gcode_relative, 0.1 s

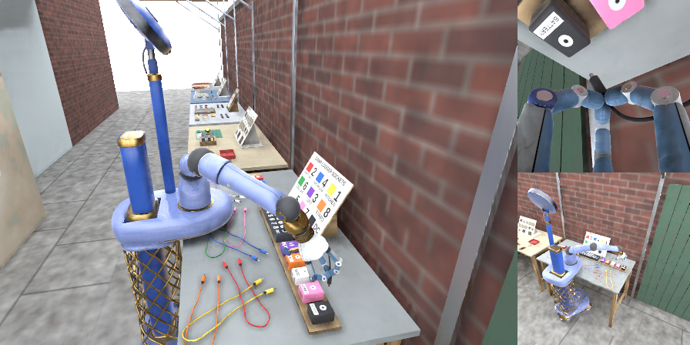R 455 -579 981, 50 -19 -85, 81 46 38, 2, tips 0 -9 131, 11 4 132, -6 2 133. Base. Camera 112 -1262 1618, 17 91 -38, 98 -19 -2

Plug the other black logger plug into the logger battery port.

G91 G1 X-5.6 Y-7.0 Z-8.2 A4.0 B-3.0 C-2.5 S1.5
M100 (index) -1.0 -0.1 0.2
